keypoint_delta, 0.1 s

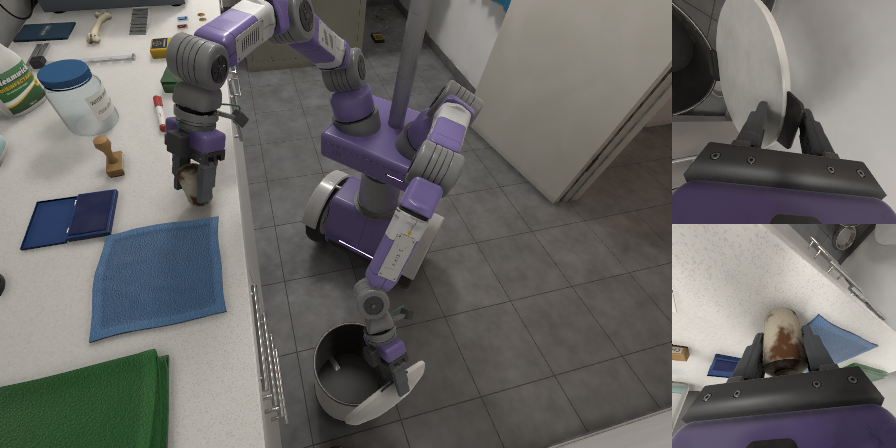R -252 479 440, -22 91 -35, 84 0 -54, 49. L 164 840 184, 31 76 -58, 42 -65 -63, 46. Camera 1434, 3 80 60, 100 -3 0

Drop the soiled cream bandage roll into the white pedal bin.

R503471503510500495489500508
